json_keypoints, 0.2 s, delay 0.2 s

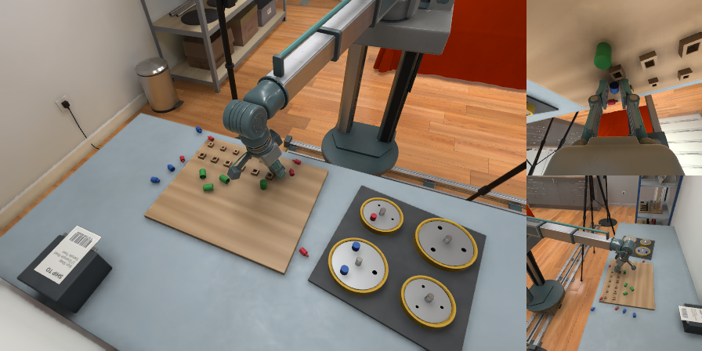R 875 -134 32, -30 15 -94, -43 -90 0, 20. Base. Camera 1369 97 633, -58 -32 -75, -41 91 -7
{"arm": {"points": [911.0, -151.6, 145.4, 883.2, -116.1, 32.4, 866.1, -151.8, 32.3]}, "base": [0.0, 0.0, 0.000]}

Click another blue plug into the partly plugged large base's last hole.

{"arm": {"points": [911.9, -151.3, 142.9, 878.9, -124.9, 30.2, 870.3, -142.9, 30.2]}, "base": [0.0, 0.2, 0.000]}
